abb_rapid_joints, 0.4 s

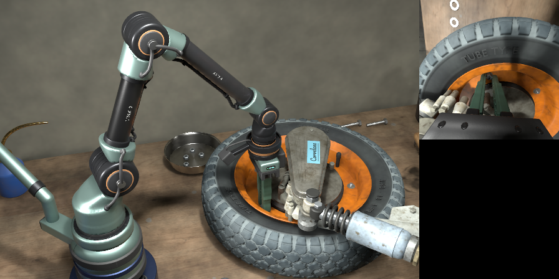R joints 31 15 125 40 9, 296 -176 90, 0 0 -100, 64 77 0, 14. Camera -546 -686 971, 64 49 -58, 58 -82 -6
MoveAbsJ [30.7,14.9,124.8,40.0,9.2], vmax, fine, tool0;
g_MoveTo 13.8;

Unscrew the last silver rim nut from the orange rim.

MoveAbsJ [30.6,15.0,124.7,40.1,-7.3], vmax, fine, tool0;
g_MoveTo 8.2;
